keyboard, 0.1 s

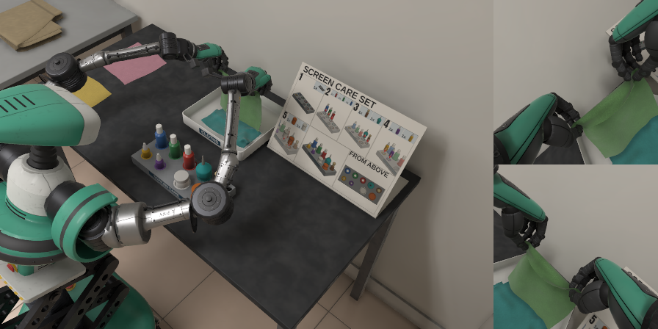R 26 943 1137, 10 95 30, 43 -31 85, 0, tips 15 42 122, 21 56 125, 4 56 124, -13 52 122, -28 54 109. L -79 956 1249, 29 95 13, -77 32 -56, 0, tips 16 -42 123, 21 -56 125, 4 -55 125, -13 -51 122, -27 -53 109. Base. Camera 1124, 1 75 66, 100 -1 0

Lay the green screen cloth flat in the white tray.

R> d3 f5 w3 L> d2 f5 w3
